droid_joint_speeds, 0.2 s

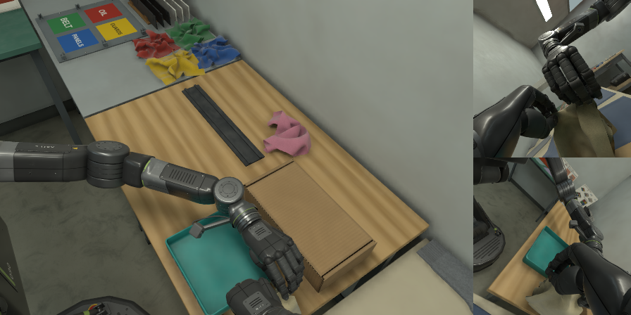R joints 120 75 -116 97 -44 72 103, 417 -327 132, 7 8 -99, 0 100 8, 0, tips 15 52 120, 21 56 125, 3 57 125, -13 52 122, -28 54 110. L joints 73 -14 -71 44 142 -36 -84, 508 -325 132, 1 -77 -64, 0 64 -77, 0, tips 16 -47 121, 21 -61 125, 4 -55 124, -13 -54 122, -28 -55 110. Torso joints 258. Base. Camera 286 -503 841, 35 55 -76, 84 -54 0

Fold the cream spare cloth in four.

[-0.01, -0.02, 0.00, 0.05, -0.01, -0.06, 0.05, 1.00, 0.000, 0.000, 0.000, 0.000, 0.000, 0.000, 0.000, 0.000, 0.000, 0.000, 0.000, 0.000, 0.000, 0.000, 0.000, -0.02, 0.09, -0.01, 0.11, -0.02, 0.02, 0.03, 1.00, 0.000, 0.000, 0.000, 0.000, 0.000, 0.000, 0.000, 0.000, 0.000, 0.000, 0.000, 0.000, 0.000, 0.000, 0.000, 0.000, 0.000, 0.000, 0.00]
